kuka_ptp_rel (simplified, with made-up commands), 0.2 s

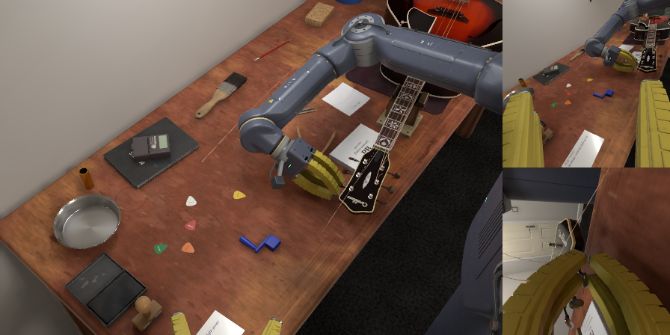R joints 76 32 -103 92 -87 124 -69, 376 -152 52, -91 9 -41, 41 -6 -91, 3. L joints 1 56 20 122 -76 76 -70, 442 325 274, 34 -92 -18, -94 -33 -5, 110. Camera 300 581 972, 24 -60 -76, -93 -38 0

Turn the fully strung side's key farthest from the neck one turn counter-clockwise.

R: PTP_REL {A1 -0.04, A2 0.13, A3 0.07, A4 0.02, A5 0.10, A6 -0.01, A7 -0.35}
R: GRIP(17.8)
